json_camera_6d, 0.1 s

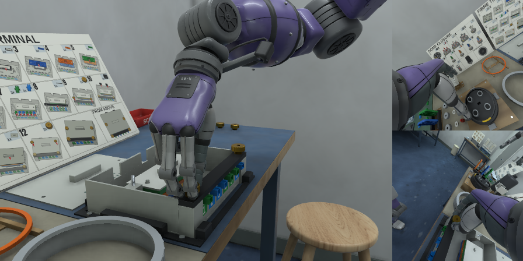R -7 67 436, 2 97 26, -41 24 -88, 15, tips 15 31 124, 23 61 125, 6 62 125, -10 41 57. L -212 -46 144, 1 97 25, 91 10 -41, 96, tips 15 12 123, 21 -106 124, 4 -106 125, -13 -107 122. Base. Camera 245, -1 -97 -25
{"right": {"position": [-0.007, 0.067, 0.436], "rotation": [0.913, 0.087, -0.398, -0.407, 0.242, -0.881], "gripper": 0.015, "thumb": [0.015, 0.031, 0.124], "index": [0.023, 0.061, 0.125], "middle": [0.006, 0.062, 0.125], "ring": [-0.010, 0.041, 0.057]}, "left": {"position": [-0.212, -0.046, 0.144], "rotation": [0.424, -0.232, 0.875, 0.905, 0.100, -0.413], "gripper": 0.096, "thumb": [0.015, 0.012, 0.123], "index": [0.021, -0.106, 0.124], "middle": [0.004, -0.106, 0.125], "ring": [-0.013, -0.107, 0.122]}, "base": [0.000, 0.000, 0.000]}

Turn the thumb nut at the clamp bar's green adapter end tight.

{"right": {"position": [-0.006, 0.067, 0.436], "rotation": [0.602, 0.199, -0.774, -0.799, 0.160, -0.580], "gripper": 0.000, "thumb": [0.017, 0.043, 0.121], "index": [0.022, 0.056, 0.123], "middle": [0.006, 0.054, 0.123], "ring": [-0.010, 0.041, 0.057]}, "left": {"position": [-0.212, -0.046, 0.144], "rotation": [0.424, -0.230, 0.876, 0.905, 0.099, -0.413], "gripper": 0.096, "thumb": [0.015, 0.012, 0.123], "index": [0.021, -0.106, 0.124], "middle": [0.004, -0.106, 0.125], "ring": [-0.013, -0.107, 0.122]}, "base": [0.000, 0.000, 0.000]}
